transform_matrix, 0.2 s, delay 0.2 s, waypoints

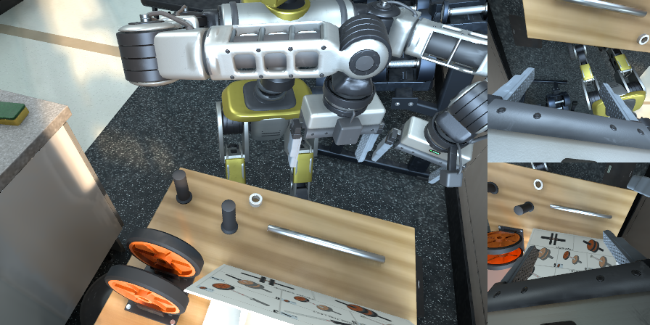R 404 11 329, 0 0 -100, 0 100 0, 110. L 373 203 239, -25 -3 -97, -45 -88 15, 110. Base. Camera 753 -177 763, -62 8 -78, 11 99 1
right matrix: -1.000 0.000 0.000 0.404 0.000 1.000 0.001 0.011 0.000 0.001 -1.000 0.329; gripper: 0.110
left matrix: 0.856 -0.454 -0.247 0.373 -0.476 -0.879 -0.034 0.203 -0.202 0.147 -0.968 0.239; gripper: 0.110
base: 0.000 0.000 0.000

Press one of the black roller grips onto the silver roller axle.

right matrix: -1.000 0.000 0.000 0.403 0.000 1.000 0.000 0.011 0.000 0.000 -1.000 0.329
left matrix: 0.860 -0.447 -0.246 0.373 -0.470 -0.882 -0.042 0.205 -0.198 0.152 -0.968 0.239
base: 0.000 0.000 -0.179
